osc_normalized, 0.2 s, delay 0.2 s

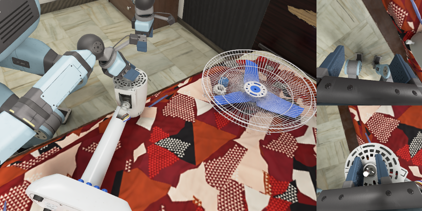R 606 -100 192, 55 37 -75, 61 -79 6, 27. L 602 107 182, 0 0 -100, 0 -100 0, 94. Camera 809 -683 729, -12 64 -76, 98 20 2

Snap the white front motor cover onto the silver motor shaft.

[-0.008, 0.008, 0.062, 0.006, -0.022, -0.001, 0.63, 0.000, 0.000, 0.000, 0.000, 0.000, 0.000, -1.00]
